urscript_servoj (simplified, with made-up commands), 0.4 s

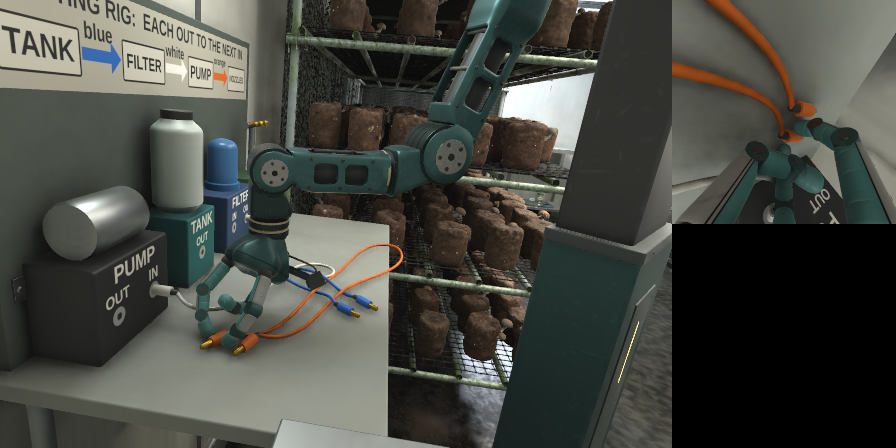R joints -64 12 77 -1 -90 -45, 215 416 9, -20 60 -78, -25 74 63, 32, tips 0 30 106, 19 11 152, -18 10 152. Torso joints 811. Base. Camera -246 669 333, 68 -67 -28, -68 -73 9
servoj([-1.1102, 0.2133, 1.3511, -0.0129, -1.5744, -0.7800])
rq_move(200)
set_thumb([0.000, 0.030, 0.106])
set_index([0.019, 0.011, 0.152])
set_middle([-0.018, 0.010, 0.152])
set_torso([0.811])
set_base([0.000, 0.000, 0.0000])

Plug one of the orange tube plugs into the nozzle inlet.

servoj([-1.1173, 0.1967, 1.3822, -0.0129, -1.5886, -0.7605])
rq_move(198)
set_thumb([0.000, 0.029, 0.106])
set_middle([-0.019, 0.011, 0.151])
set_base([0.000, 0.000, 0.0001])
